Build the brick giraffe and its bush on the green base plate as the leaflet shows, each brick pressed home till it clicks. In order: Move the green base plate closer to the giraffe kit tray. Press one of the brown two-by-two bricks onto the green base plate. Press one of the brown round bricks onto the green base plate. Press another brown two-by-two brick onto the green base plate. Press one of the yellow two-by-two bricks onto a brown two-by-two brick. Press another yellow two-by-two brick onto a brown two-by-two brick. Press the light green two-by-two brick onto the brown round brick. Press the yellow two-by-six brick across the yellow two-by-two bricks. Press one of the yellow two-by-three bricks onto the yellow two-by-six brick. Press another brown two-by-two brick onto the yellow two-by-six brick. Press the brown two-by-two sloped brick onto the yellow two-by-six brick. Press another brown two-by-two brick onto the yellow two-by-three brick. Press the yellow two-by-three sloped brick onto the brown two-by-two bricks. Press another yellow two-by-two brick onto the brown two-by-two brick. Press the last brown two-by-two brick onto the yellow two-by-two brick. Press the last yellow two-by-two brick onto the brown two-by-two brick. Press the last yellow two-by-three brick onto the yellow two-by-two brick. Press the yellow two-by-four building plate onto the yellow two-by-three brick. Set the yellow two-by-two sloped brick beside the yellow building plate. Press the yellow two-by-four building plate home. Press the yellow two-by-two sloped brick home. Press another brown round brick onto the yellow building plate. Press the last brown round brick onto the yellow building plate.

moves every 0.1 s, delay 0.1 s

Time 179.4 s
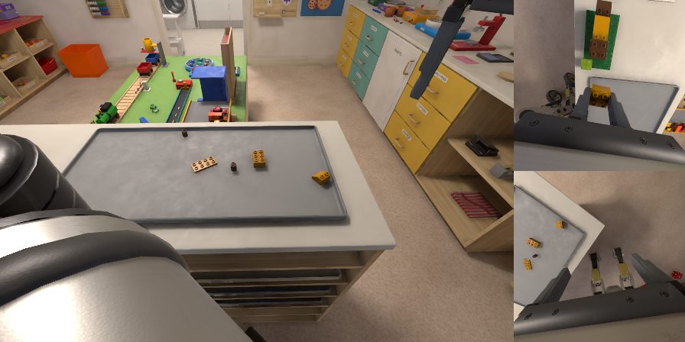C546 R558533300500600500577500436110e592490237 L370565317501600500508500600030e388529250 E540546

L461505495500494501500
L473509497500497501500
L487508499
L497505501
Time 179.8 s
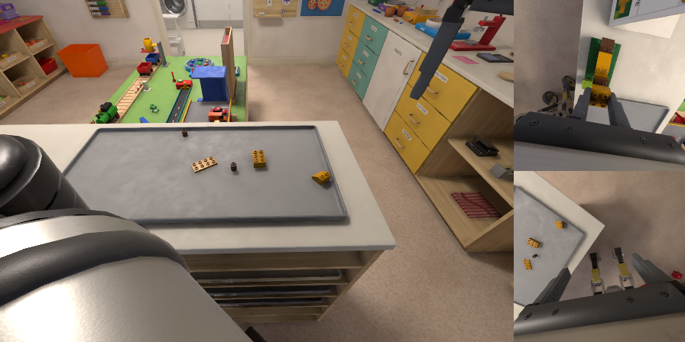C546 R559533300500600500577500436110e592490237 L355567315500600500500500600030e388528253 E540546

L500502501
L500501501
L500501500
L500501500500499500500
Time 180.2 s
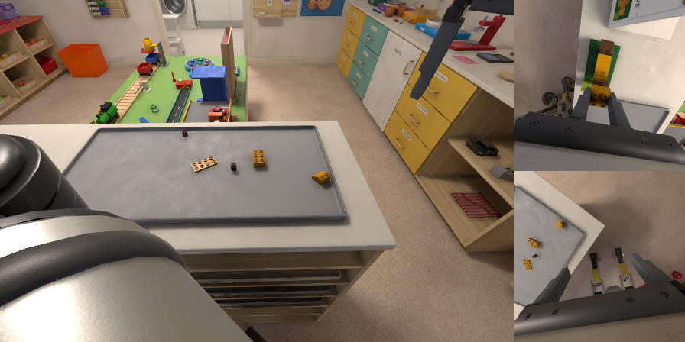C546 R559533300500600500577500436110e592490237 L354568315500600500500500600030e388528253 E540546

hold
hold
L500502500
L500503500
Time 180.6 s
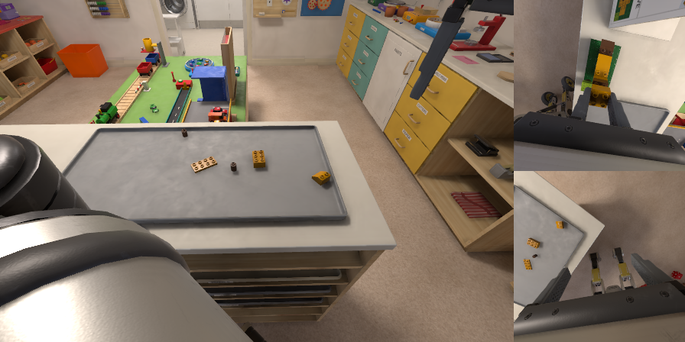C546 R559533300500600500577500436110e592490237 L354568315500600500500500600030e388528253 E540546

L500504500500501500500
L500505500
L500505499500500500500
L500504499
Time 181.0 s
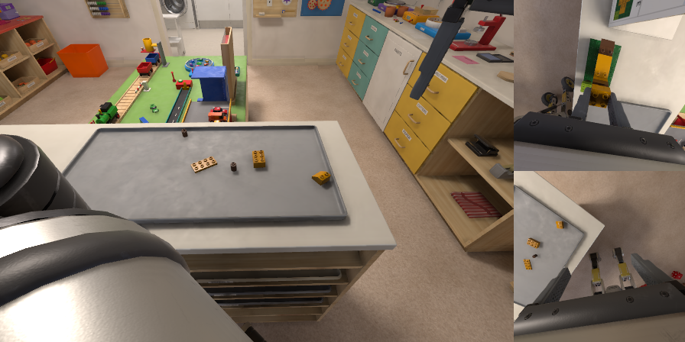C546 R558533300500600500577500436110e592490237 L354570315500600500500500600030e388529253 E540546

L500504500
L500505500
L500509500
L500515500
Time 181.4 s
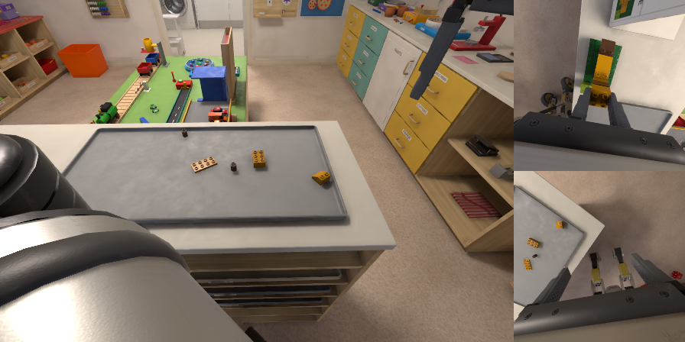C546 R558533300500600500577500436110e592490237 L354572315500600500500500600030e388530252 E540546

L500514500
L500512500e499508500
L500507500
L500501500
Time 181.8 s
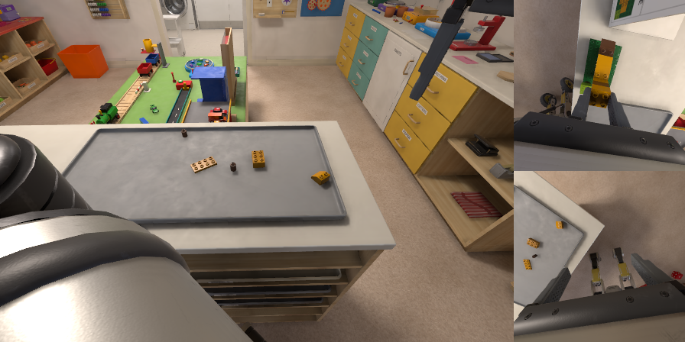C545 R559533300499600500577500436110e591490237 L354572315499600501500499600030e387531253 E540546

L500500500
hold
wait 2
L500500500500500500514
hold
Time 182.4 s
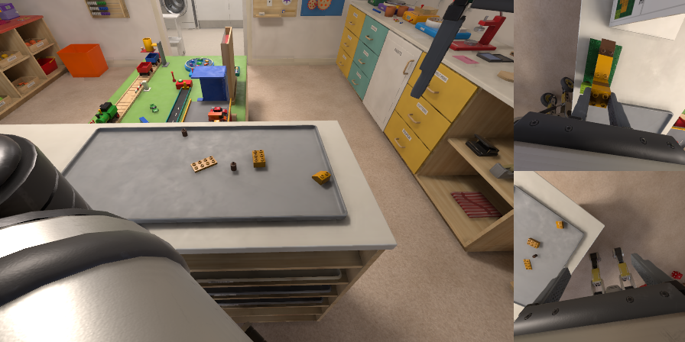C546 R559533300500600500577500436110e592490237 L354572315500600500500500600030e388530252 E540546

hold
hold
L500493500
L500480500
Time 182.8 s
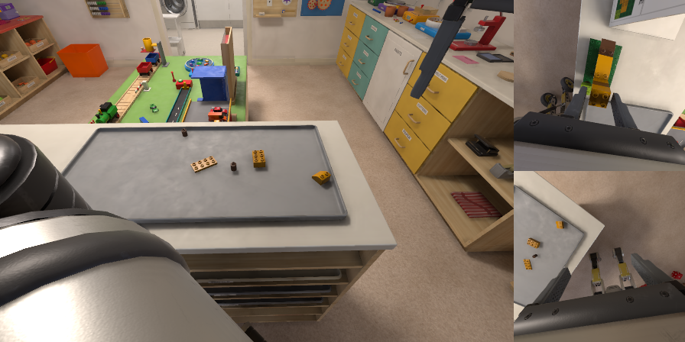C546 R558533300500600500577500436110e592490237 L354572315500600500500500600044e388530252 E540546

L510475503500500500508
L528480509
L543489513500499500509e500499500
L550497515e499506503
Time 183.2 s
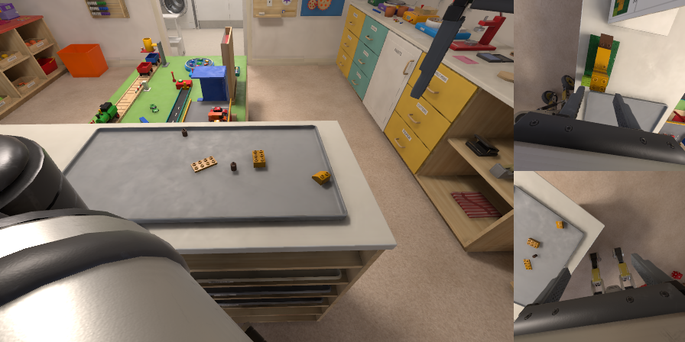C546 R559533300500600500577500436110e592490237 L360563317500600500500500600052e388526253 E540546

L552503515500499499504
L552507515500499499500
L552509516
L552511516500499499500
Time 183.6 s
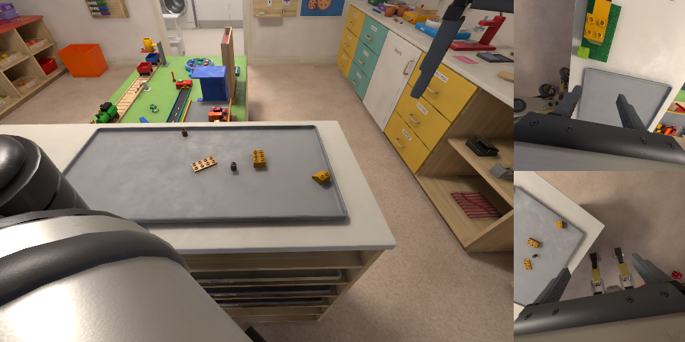C546 R558533300500600500577500436110e592490237 L382564324500600500498500600065e388528254 E540546

L552513515500498499500e498504520
L551514515e498506523
L551514516500499500500
L551514516
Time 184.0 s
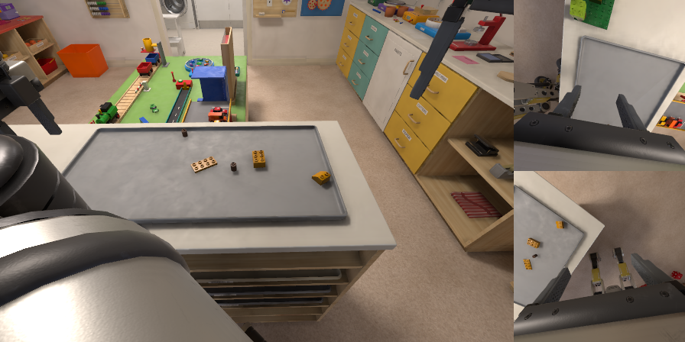C546 R558533300500600500577500436110e592490237 L405570331500600500497500600065e387530262 E540546

L551514515500499499500
L551514515e505501539
L550514515500499500500e507504542
L550514515500498500500
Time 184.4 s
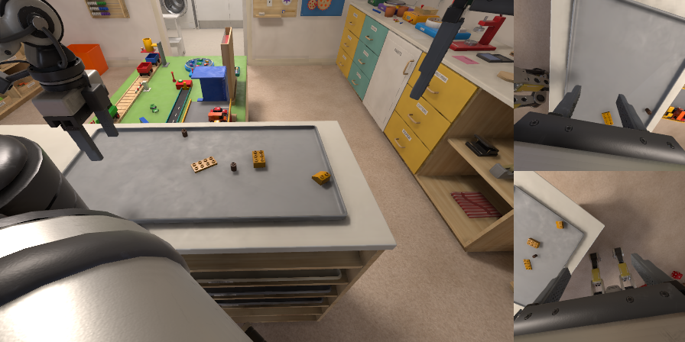C546 R559533300500600500577500436110e592490237 L428576338500600500495500600065e388529278 E540546

L551514515
L551514515
L551514515500499499500
L550514516
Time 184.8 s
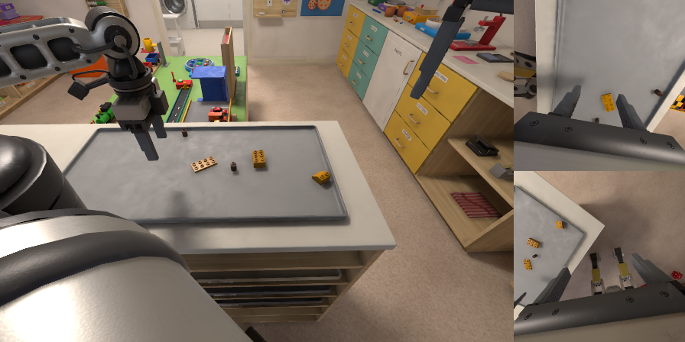C546 R559533300500600500577500436110e592490237 L450582344500600499494500600065e394529299 E540546

L550514516501499500500
L551514515501499500500
L551514515
L551514515500499499500
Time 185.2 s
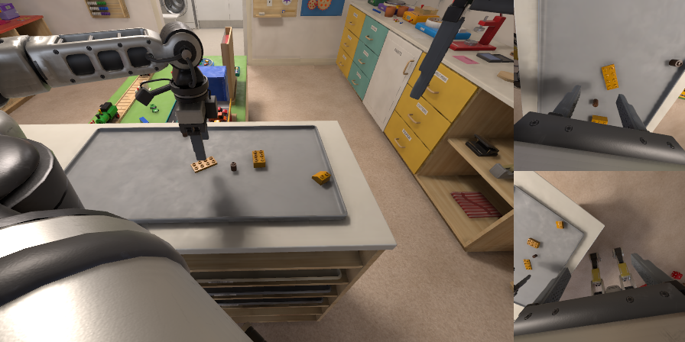C546 R558533300500600500577500436110e592490237 L472588351500600500492500600065e408532319 E540546

L550513515500498499500
L548513515e543507525
L540514512e536505518
L527514508501500500500
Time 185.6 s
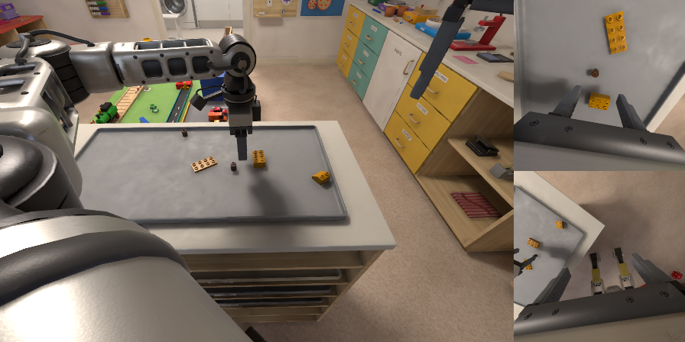C546 R558533300500600500577500436110e592490237 L494595358500600499490501599065e427536332 E540546

L515512505
hold
L501501500
hold
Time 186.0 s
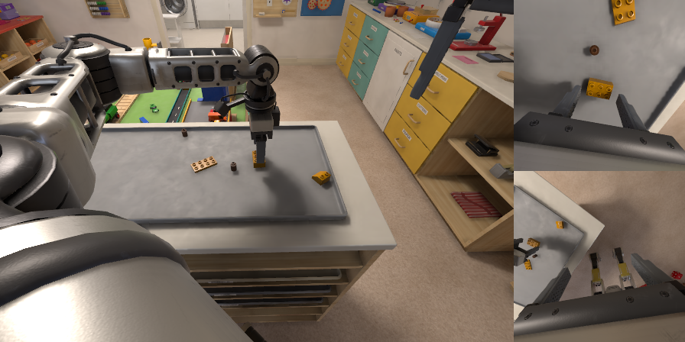C546 R558533300500600500577500436110e592490237 L502599361500600500490500599065e435538336 E540546

hold
L499508500
L499515500
L499516500
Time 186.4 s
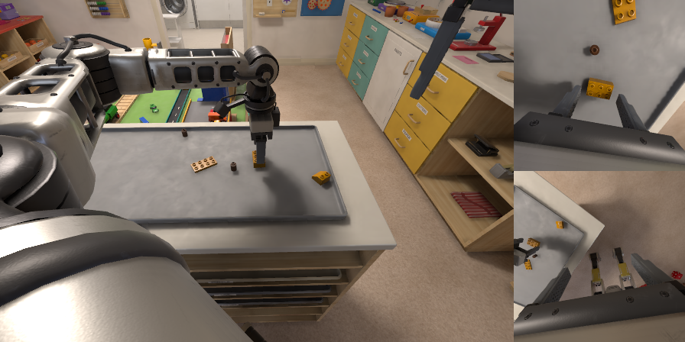C546 R558533300500600500577500436110e592490237 L502600361500600500490500599065e435539336 E540546

L500513500
L500508500
hold
hold
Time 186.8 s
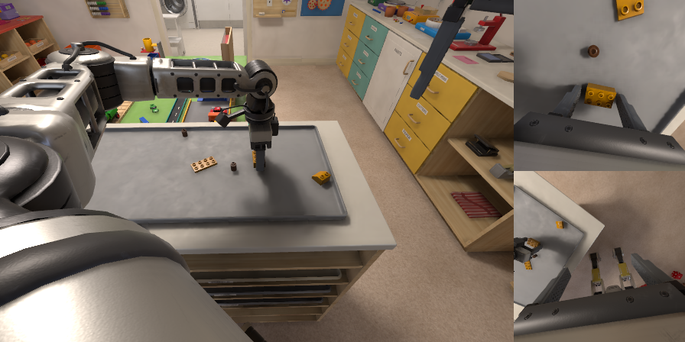C546 R559533300500600500577500436110e592490237 L502606361500600500490500599065e435541336 E540546

L500500500500500500460
L500500500500500500460
L500500500500500500460
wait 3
L500500500500500500460
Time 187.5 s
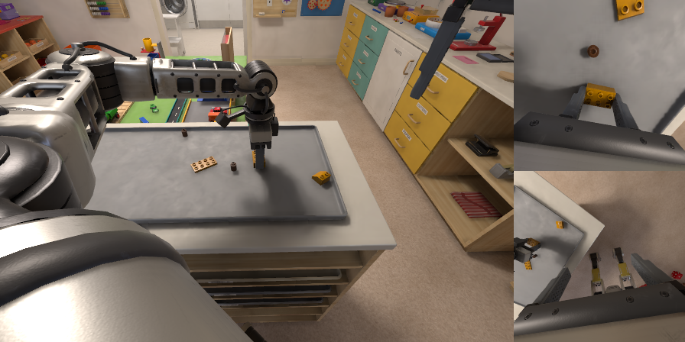C546 R559533300500600500577500436110e592490237 L502606361500600500490500599046e435541336 E540546

L500500500500500500490
L500500500500500500490
L500500500500500500490
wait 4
L500487500
L497474499500499500500
L484470495500495500500
L468473490500491500500
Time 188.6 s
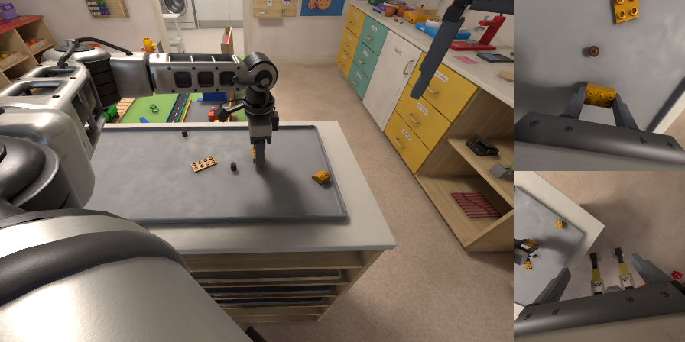C546 R558533300500600500577500436110e592490237 L502601361500600500489500599046e434539335 E540546

L457478487500488500500
L452483486499486500500
L451485485499486500500
L451485485500486500500
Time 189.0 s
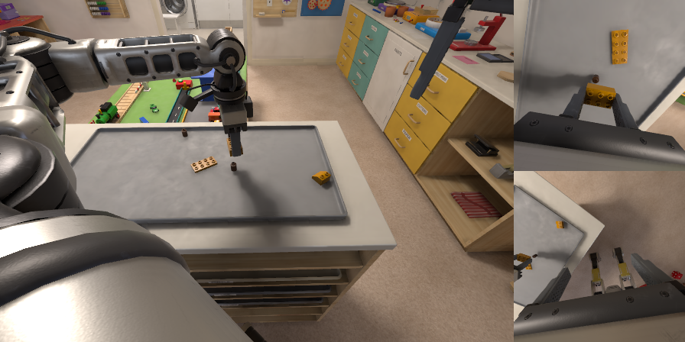C546 R559533300500600500577500436110e592490237 L485591355501600500472500596046e418534327 E540546

L451485485500485501500
L450486485499485501500
L450486485499486500500e468496458
L451485485500486500500e472499455
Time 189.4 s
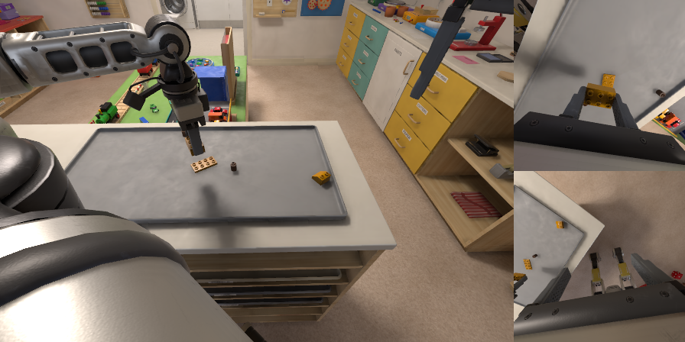C546 R559533300500600500577500436110e592490237 L463584348500600500452500588046e401530310 E540546

L451485485500485500500e477499455
L450485485499485501500
L450485485499486501500
L451486485500486500500
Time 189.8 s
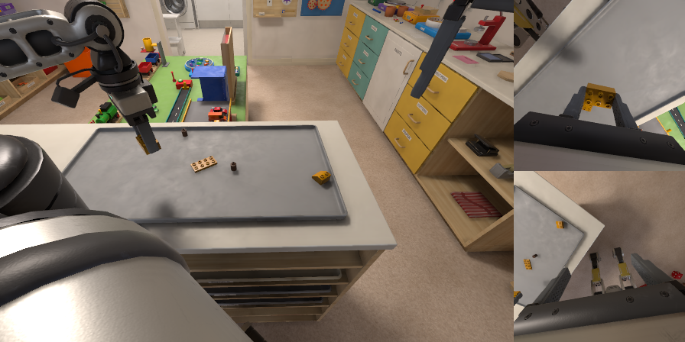C546 R559533300500600500577500436110e592490237 L441577341500600500433500575046e390529290 E540546

L451486485500486500500
L450485485499485501500e495491460
L450485485499485501500e498490464
L451485486500486500500
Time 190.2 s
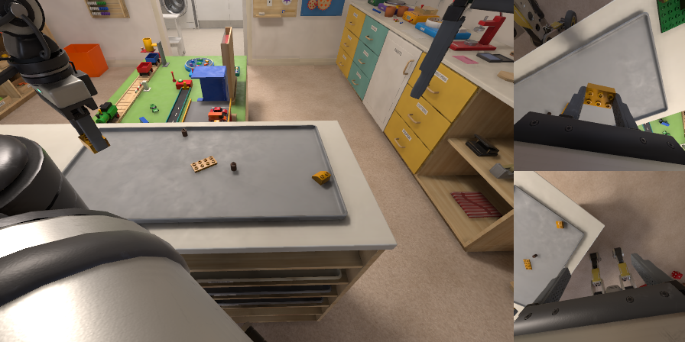C546 R558533300500600500577500436110e592490237 L419571334500600500419500558046e387527271 E540546

L451486485500486500500
L450486485500485501500
L450487485500485501500
L450489485500486500500e502499486
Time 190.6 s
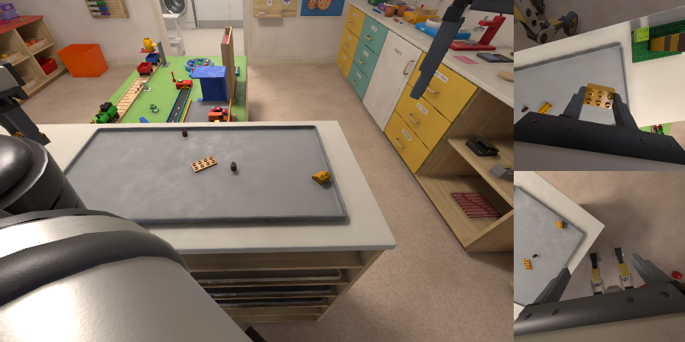C546 R559533300500600500577500436110e592490237 L397564328501600500408500538046e387525258 E540546

L449491485500486500500
L449494485500486501500
L449496485500486501500
L452499486500486501500
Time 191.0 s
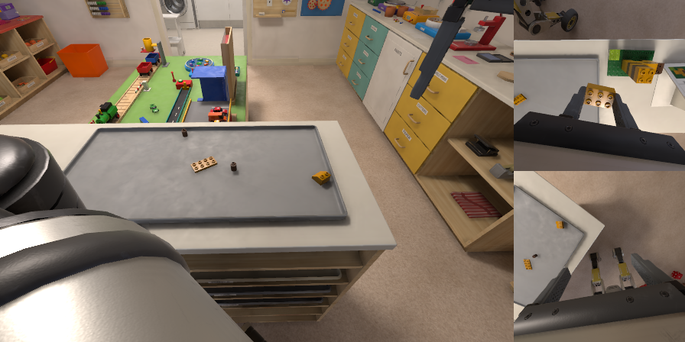C546 R559533300500600500577500436110e592490237 L375560321501600500402501517046e388523252 E540546

L461505488500489501500e500501500
L472510492500493501500e499505502
L486508497e499504502
L496504499499499500500
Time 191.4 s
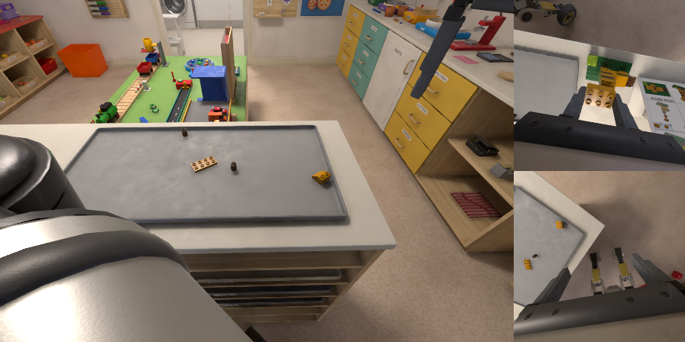C546 R559533300500600500577500436110e592490237 L358562315500600501400500501046e388523252 E540546

L501502500
L501502500500500500500
hold
L500500500
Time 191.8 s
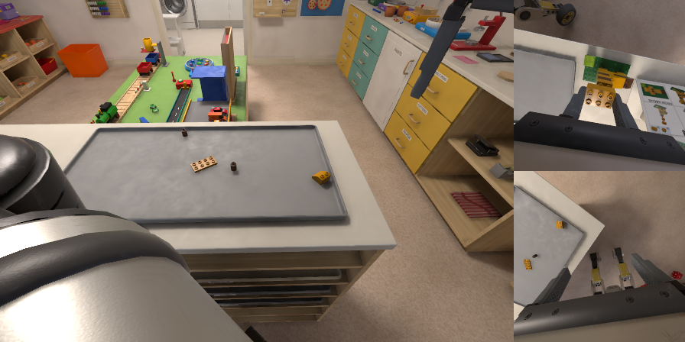C546 R559533300500600500577500436110e592490237 L357563315500600500400500500046e388524252 E540546

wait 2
L500502501
L500504501499500501500
L500505500
L500504500
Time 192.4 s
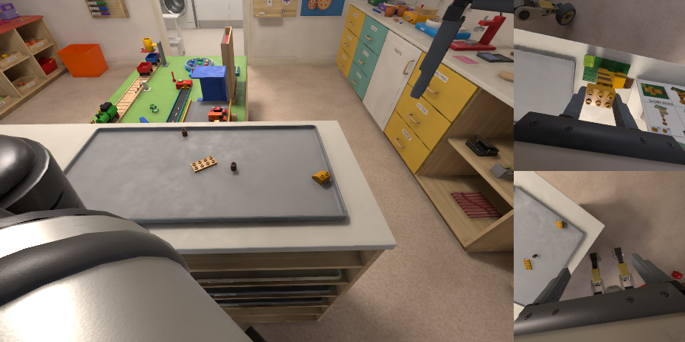C546 R558533300500600500577500436110e592490237 L357564315500600499400500500046e388524252 E540546

L500504500
L500504500
L500504500
L500505500
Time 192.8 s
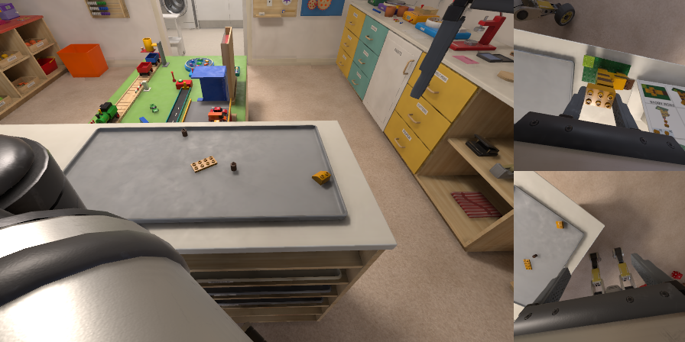C546 R558533300500600500577500436110e592490237 L357566315500600499400500500046e388524252 E540546

L500510500
L500515500
L500514500
L499512500
